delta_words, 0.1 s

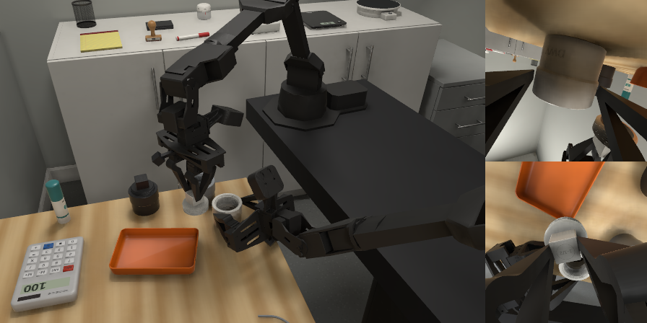R -88 463 574, 6 100 -7, -66 9 74, 24. L -26 530 607, -66 26 71, -73 0 -68, 66. Camera 573, 0 57 82, 100 0 0

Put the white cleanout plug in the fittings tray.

R left 27 down 22 near 23 tipaway 2 cw 2 tipleft 1 close 4 L right 1 down 1 near 1
